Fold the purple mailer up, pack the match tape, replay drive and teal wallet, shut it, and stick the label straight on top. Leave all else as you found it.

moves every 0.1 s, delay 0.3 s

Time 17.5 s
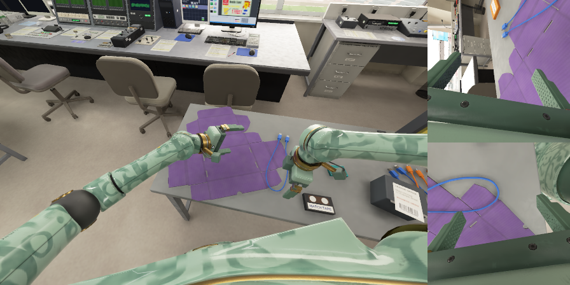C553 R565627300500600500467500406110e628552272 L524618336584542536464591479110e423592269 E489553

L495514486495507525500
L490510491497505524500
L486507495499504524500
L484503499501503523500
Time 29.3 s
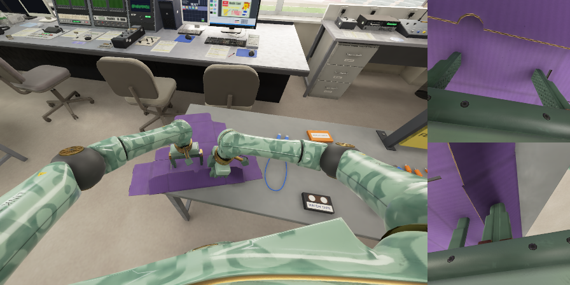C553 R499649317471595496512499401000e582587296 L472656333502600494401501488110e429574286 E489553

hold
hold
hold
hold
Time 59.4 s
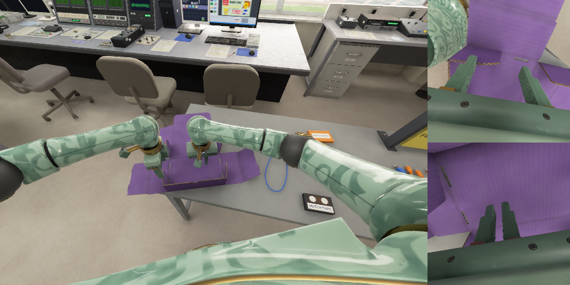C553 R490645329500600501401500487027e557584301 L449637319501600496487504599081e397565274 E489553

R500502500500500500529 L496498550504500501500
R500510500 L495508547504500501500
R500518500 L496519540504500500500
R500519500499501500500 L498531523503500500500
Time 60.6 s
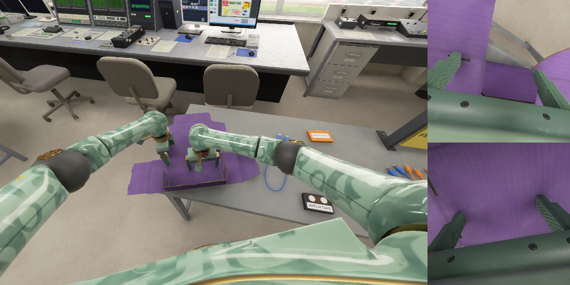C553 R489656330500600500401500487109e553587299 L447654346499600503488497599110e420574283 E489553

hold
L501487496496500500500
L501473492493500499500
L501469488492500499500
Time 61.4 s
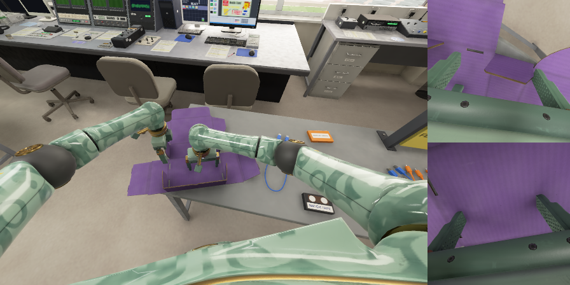C553 R489656330500600500401500487109e553587299 L448641341500600493488507599110e414567284 E489553

L503496473
L503501471496500499500
L503505472495500499500
L503509474
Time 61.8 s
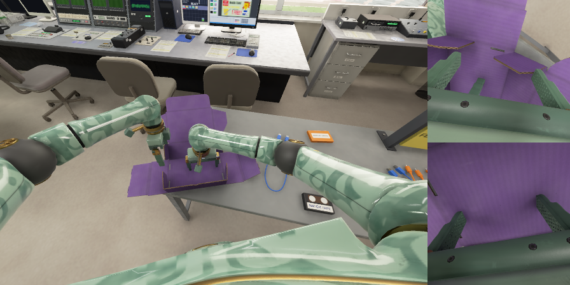C553 R489656330500600500401500487109e553587299 L449634333501599486488514598110e409564283 E489553

L503513478498500500500
L501517486504500501500
R502509500 L499518494509500501500
R502502500 L498516497505500500500
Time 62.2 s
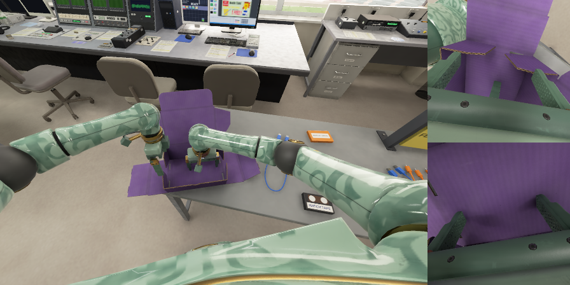C553 R489656330500600500401500487109e553587299 L450634322501599487488513598110e402564279 E489553

R502493500500501499468 L498513498499500500477
R501483500 L499513500
R501476501500500500460 L499513501496500500471
R502473501499500500466 L499513501498500500500
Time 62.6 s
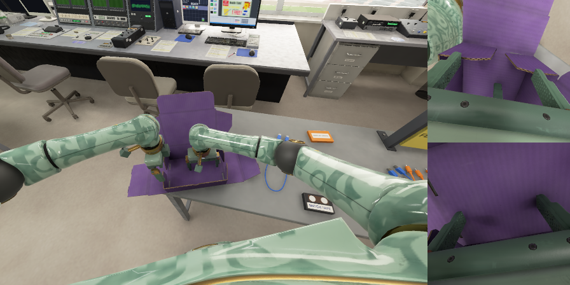C553 R490655329500600500401500487095e554587299 L450636320500600501488499599098e396566274 E489553

R505471502499500500460 L499511502499500500487
R511467504500500500467 L499511502499500500500
R518464504500500500485 L499508502
R530471505 L499509501499500500500
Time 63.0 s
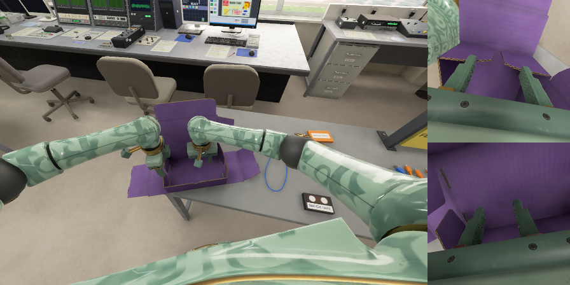C553 R490645330500600500401500488028e556584302 L450638320500600501487499599055e397567274 E489553

R540481507
R547492508
R551499509
R552502508
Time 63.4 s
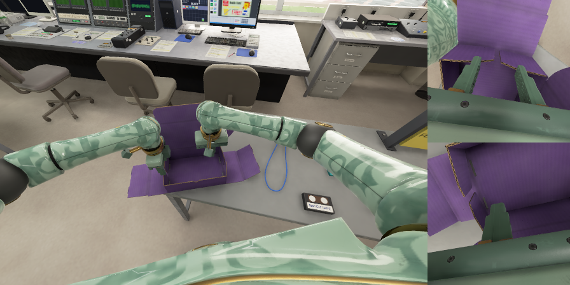C553 R501631331499600501401500488000e567578305 L450639321500600501487499599054e397567274 E489553

R551502508
R551502509499500499500
R551502509
R552502508
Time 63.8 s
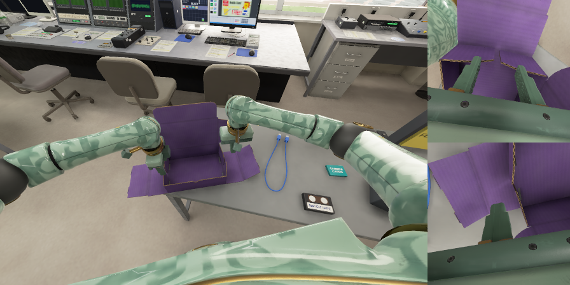C553 R526630334500600501401500487000e590574300 L450638321499600501487499599054e397567274 E489553

R549505508499500500500
R541517507499500502500
R530530505499500505500
R514539503499500506500
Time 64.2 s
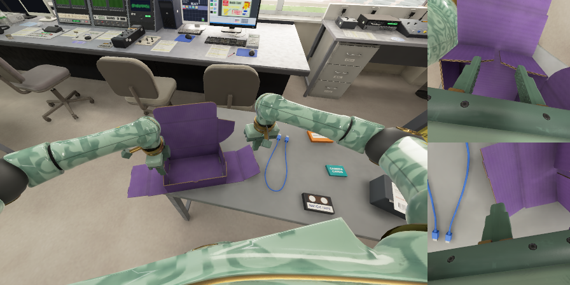C553 R549631338500600500401500487000e605570293 L450638321499600501487499599054e397567274 E489553

R499543501499500506500
R493539500500501506500
R493530499500501505500
R495517500500500503500
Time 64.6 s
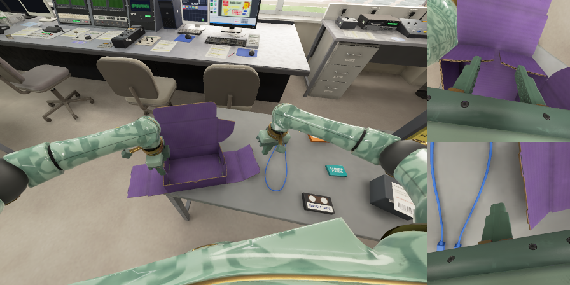C553 R557644339492600498401492487000e609573287 L450638321499600501487499599054e397567274 E489553

hold
hold
hold
hold
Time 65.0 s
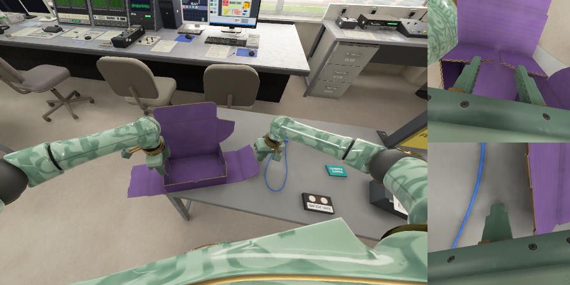C553 R555655338486599498402486488000e606580285 L450638321499600501487499599054e397567274 E489553

hold
R499501501
R499501502
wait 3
R475497502499498508500
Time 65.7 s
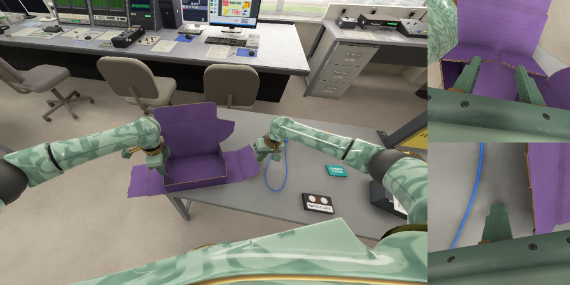C553 R555655339486599498402486488000e605580285 L450638321499600501487499599054e397567274 E489553

R452494502497497515500
R452497499497498517500
R459499496497499518500
R475496496497500519500
R488491499497500519500
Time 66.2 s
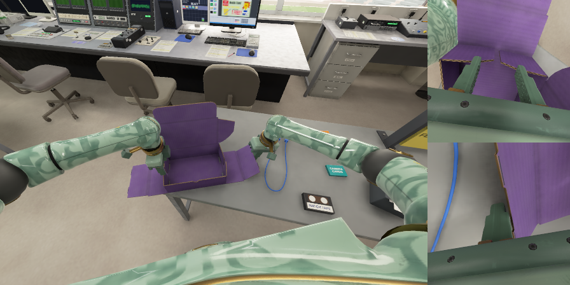C553 R542653339472596496405471485000e601583287 L450638321499600501487499599054e397567274 E489553

R492489499497500519500
R492490499496501519531
R494494499496500518500
R494497499497500518540
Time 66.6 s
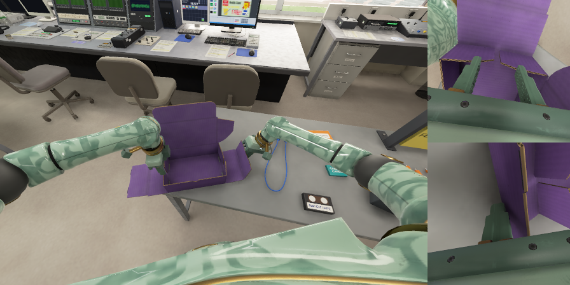C553 R533651338449586492415449486000e600585285 L450638321499600501487499599054e397567274 E489553

R486497498497500516522
R479494497498500512503
R479491497
R480491496500500497500
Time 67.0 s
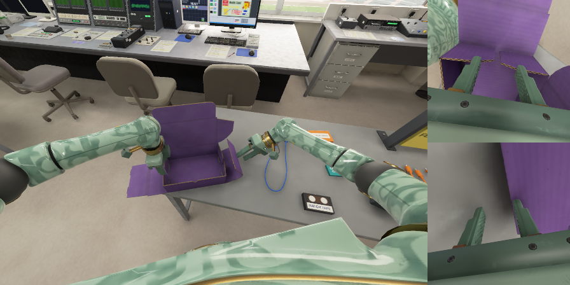C553 R531648337426566489435425490052e599589281 L450638321499600501488499599054e397567274 E489553

R480489496501500491500
R479487496501500489500
R478487496502499488500
R478488497502499488507
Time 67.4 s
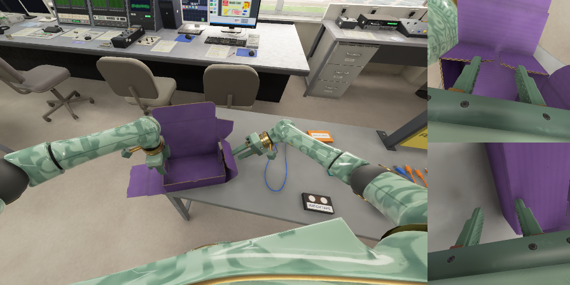C553 R524643337421560488440420490049e599590281 L450639321499600501487499599054e397567275 E489553

R478492497501500491500e489498511
R477496497501500495507
R478500497
R480502498500500499500
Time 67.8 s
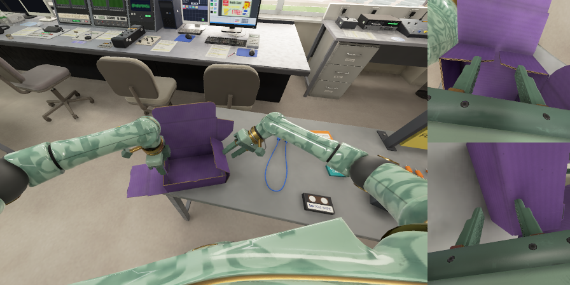C553 R515637335433573490428432489053e598586286 L450638321500600501488499599054e397567274 E489553

R488503499
hold
R499501500
hold
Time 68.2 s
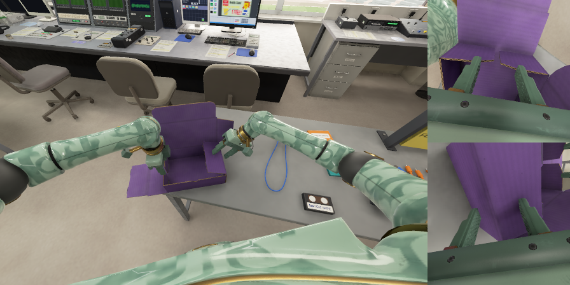C553 R506636333436576490424436488060e593587289 L450638321499600501488499599054e397567274 E489553

R500502500500499498500
R499505501501499492500
R498509501502499486492
R499510501503499483500
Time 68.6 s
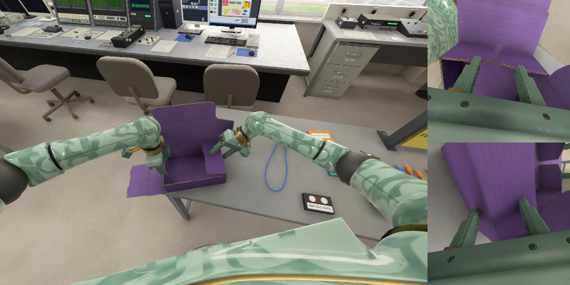C553 R505636333437577490424436488060e592587289 L450638321500600501488499599054e397567274 E489553

R500510501503500482494
R500511501503500481500
R500511501503500482494
R502510501503500482500
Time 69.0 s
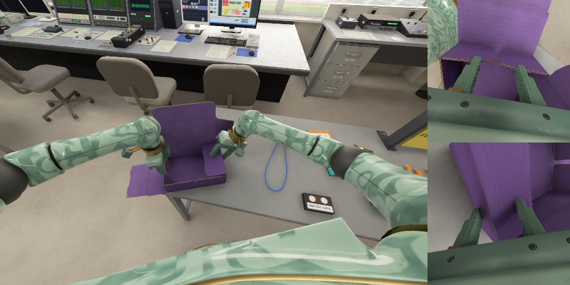C553 R505640333454589492413454485048e586585295 L450638321499600501488499599054e397567274 E489553

R502510501503499482500
R502511502503500482500
R502513501504500484492
R502515501510500491494
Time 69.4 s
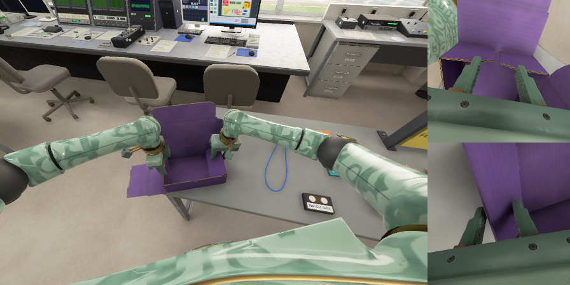C553 R505643333477597496404477484041e579583299 L450638321499600501488499599054e397567274 E489553

R502517501515500499490
R504513501517500503500
R505509500517500503490
R507505500517500503483
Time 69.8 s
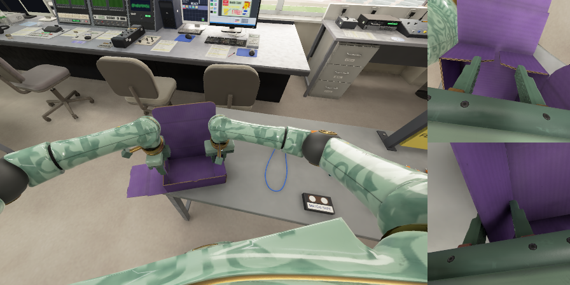C553 R506649334499600508401500484035e573584300 L450638321500600501488499599054e397567274 E489553

R507503499515499503500
R504503498508499501496
R503505499
R502508500502499500500
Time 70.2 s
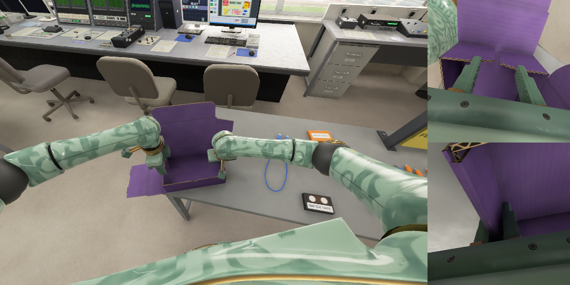C553 R508652334494594534401500484009e580587295 L450638321500600501488499599054e397567274 E489553

R502511500
R502512501503499501500
R502514502504499501500 L500508499
R502514502503499500504
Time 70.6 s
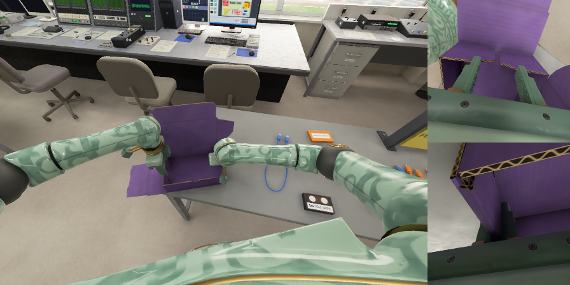C553 R509652334494592540401500484009e581588295 L450639321500600501488499599054e397568275 E489553

hold
hold
hold
hold
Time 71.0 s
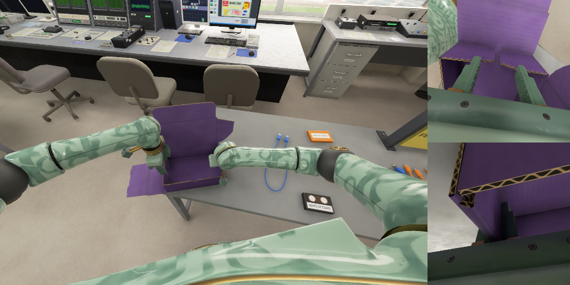C553 R509652335493589544401500485009e581589294 L450639322499600501488499599054e397568275 E489553

hold
R502512502501499500509
R502511503503499501500
R502509505505499501500
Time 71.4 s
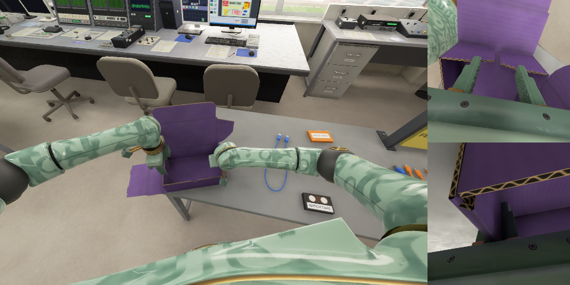C553 R509652335493589544401500485009e581589294 L450639322499600501488499599054e397568275 E489553

R501507506507499501500
R501506506508500501500
R501506506508500501500
hold
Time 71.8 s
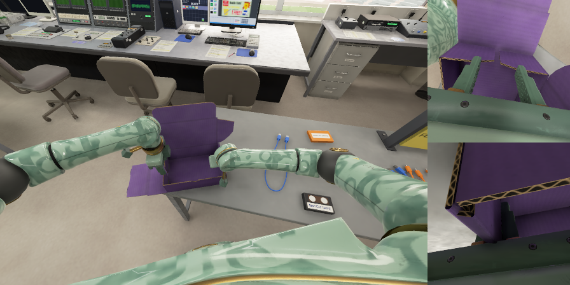C553 R509653335493588548401500485009e581590293 L450638321499600501488499599054e397567275 E489553

R502508504504499501512
hold
hold
hold
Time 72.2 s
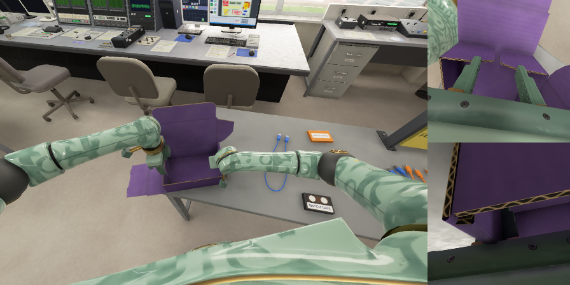C553 R508652336492585552401500485011e582590292 L450639321499600501488499599054e398568275 E489553

R503509503503500499520
R505509503503500496500
R506509503503500493500
R507509504504500491500
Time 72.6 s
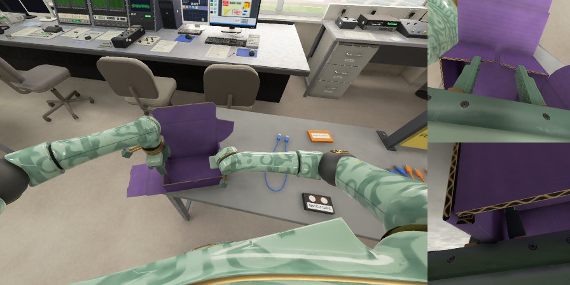C553 R508652336492585552401500485041e582590292 L450639321500600501488499599054e398568275 E489553

R507509504504500491500
R505510503
R503511503
hold
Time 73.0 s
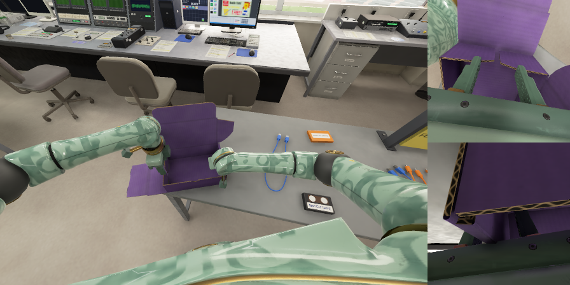C553 R510652337502584554402512485041e578591293 L450639321500600501488499599054e398568275 E489553

hold
hold
hold
hold
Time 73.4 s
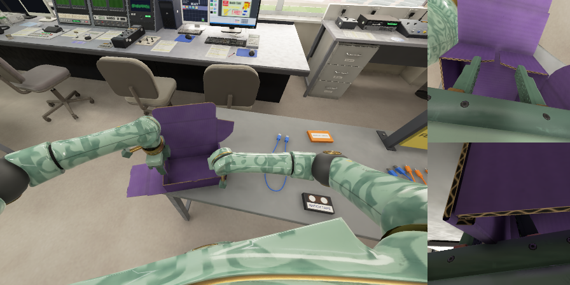C553 R510652337503584554402513485041e578592293 L450639321499600501488499599054e398568275 E489553

R502510503502500500488 L500507500499500500510
R499510501500500506500 L500500500
R496509500497500513467e513496499 L499496499499499500500
R498508501498500510500 L497493500500492500500
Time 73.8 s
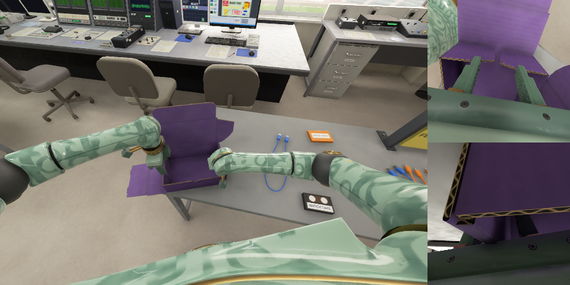C553 R510652337503584553402513485041e578592292 L450639321499600501488499599054e398568275 E489553

R501507501 L494493500500486500494
L493496500500483500500
R502507501502500500497 L493499500500483500497
R506507502 L494500499500483500500
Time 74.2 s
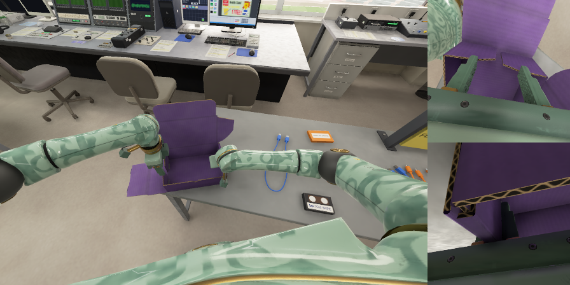C553 R509652336492587549401500485009e582590293 L449636320499600500477499597058e396565274 E489553

R511508502 L494500499500483500490
R517508503 L494502500500483500500
R520508504 L495503500500483500491
R522508504 L495504499500483500500
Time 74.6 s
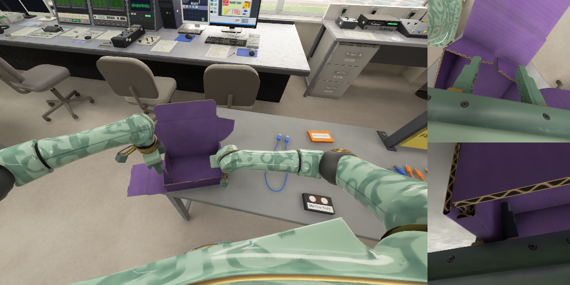C553 R510652336492587549401500485009e583590292 L446635320500600500455499589045e394565273 E489553

R523508504 L495506499500483500490
R524508504 L495507499500483500500
R526508505 L495507500500483500491
R526508505 L496507500500483501500
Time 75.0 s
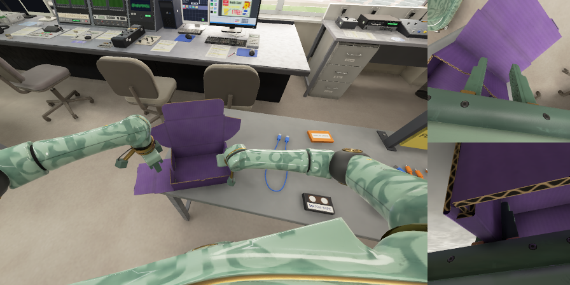C553 R517652337492587549401499485009e588588291 L444637320500600500433500574026e393564272 E489553

R527508505e518492495 L497507499500483501492
R526508504 L498507500500483500500
R526508505 L498508500500483500493
R525508505 L498509500500483500500
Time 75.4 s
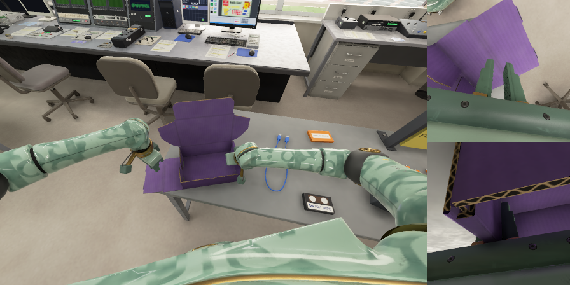C553 R527652339492587549401499485009e597584289 L441640319499600500414499551007e392566271 E489553

R524508504 L498510500500483500500
R523508504 L498511500500483500500
R521508504 L498513500500483500500
R519508503 L499514500500483500500
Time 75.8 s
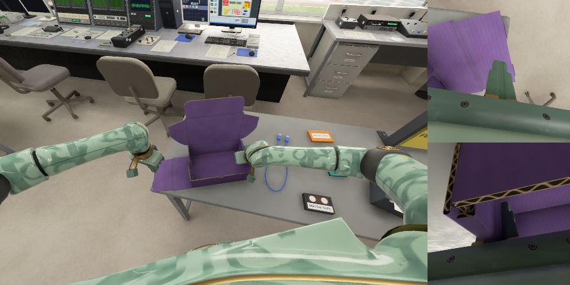C553 R535652340492587549401499485009e602581288 L440643319499600500404499529000e392567270 E489553

R517508503 L500515500501483500500
R511508502 L500515501501483501500
L501513501500485500500
L501508501500491500500
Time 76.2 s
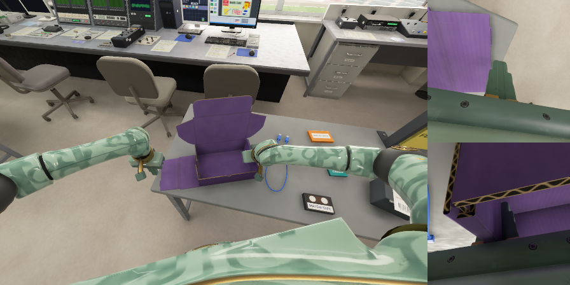C553 R543652341492587549401499485009e608577285 L439650319500600500400500499000e393570269 E489553

L501502501500497500500
hold
hold
hold
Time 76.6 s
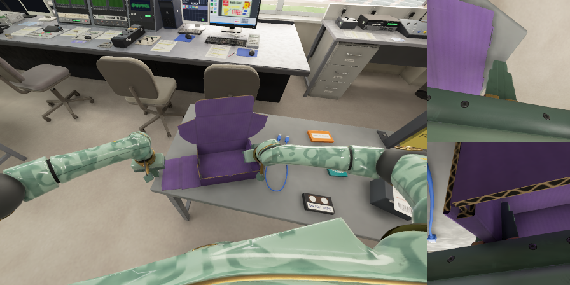C553 R543652341492587550401499485009e608577285 L439654319500600500401500485000e395572269 E489553

L501500500
L502499500
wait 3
L501508503
L503514506
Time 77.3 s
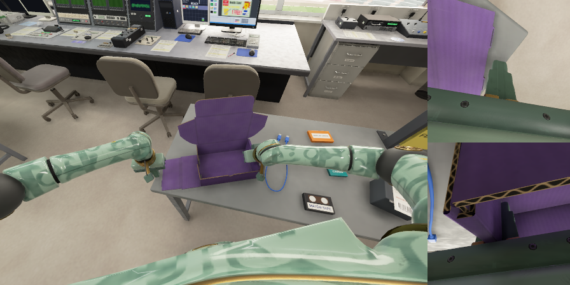C553 R543652341492587550401499485009e608577285 L440654319500600500401500485000e395572269 E489553

L507510505
L511503503
L512502503
L513502503
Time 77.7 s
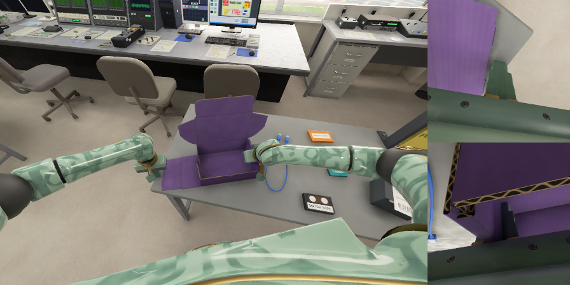C553 R543652341492587550401499485009e608577285 L440657320499600499401499485000e397574270 E489553

L511502503
hold
hold
L508498501
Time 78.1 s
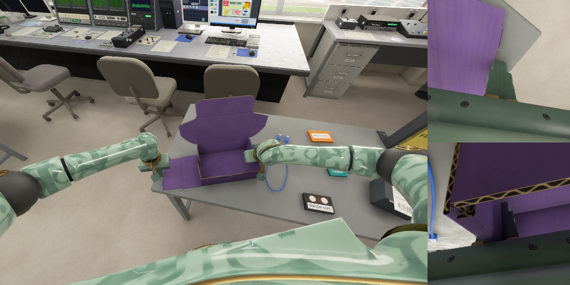C553 R544652342493587550401500486009e609577285 L443657321498600499401498484000e400575272 E489553

L508493501
L507489502
L508487501
L509485502
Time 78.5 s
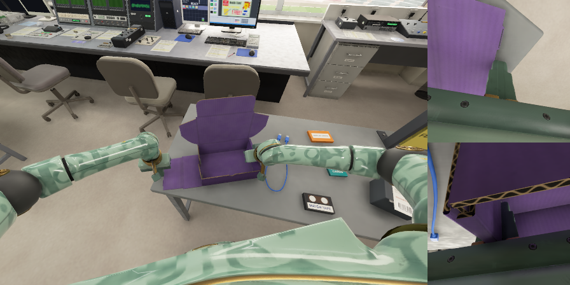C553 R545652342493587550401501486009e609577285 L443656321498600499401498485000e399574272 E489553

L511484502500500497500
L513483502501500492500
L517483502502500485500
L520486503503500482500
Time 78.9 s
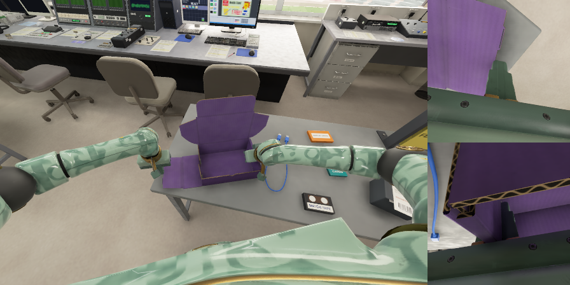C553 R545652342493587550401501486009e609577285 L445651321498600499401498484000e399572273 E489553

L523490503503500482500
L526495503503500482500
L524499505502500483500
L523502509503500482500
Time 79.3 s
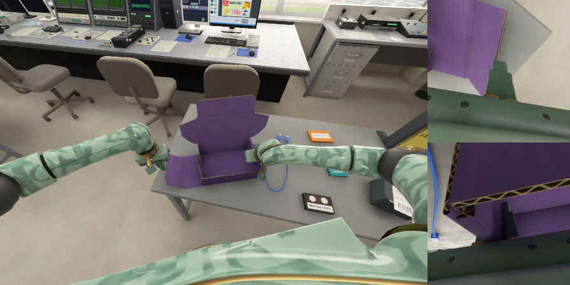C553 R545652342493587550401501486009e609577285 L452643322522598503404522485000e393571269 E489553

L521508512503500481500
L511523509503500481500
L500533503503500482500
L500515500503500484500
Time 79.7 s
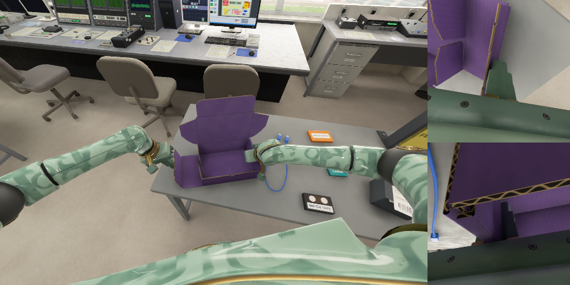C553 R545652342493587550401501486009e608577285 L461644325547588507413547486000e395578265 E489553

L506492501503500486531
L507488502502500488500
L506494501501500489540
L512495502501500489521
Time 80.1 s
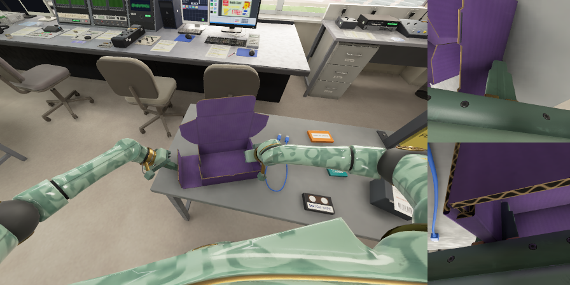C553 R545652342493587550401501486009e609577285 L462650326567574510427568489009e396586259 E489553

L520492503502500489500
L520490503501500495496
L519489503499500502500
L519487503498500508500
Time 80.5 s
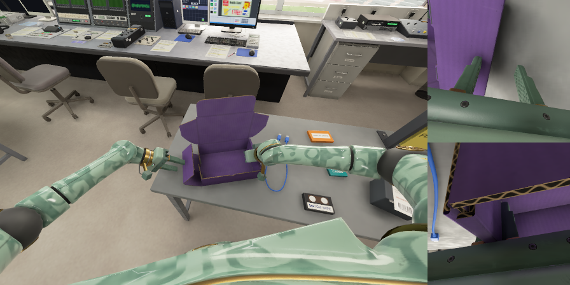C553 R545652342493587550401501486009e609577285 L465647327577563512438578490052e397588257 E489553

L520485503498500511500e499481519
L521486504498500512500e502480523
L521488504498501512507
L522491504498501509500
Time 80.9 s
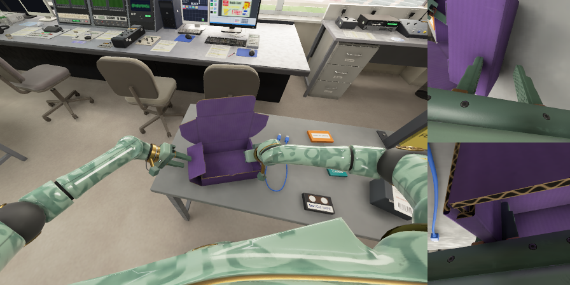C553 R545652342493587550401501486009e608577285 L474640328573567512434574489048e398585262 E489553

L523495504499500506505
L522500504
L519503504
L512503502
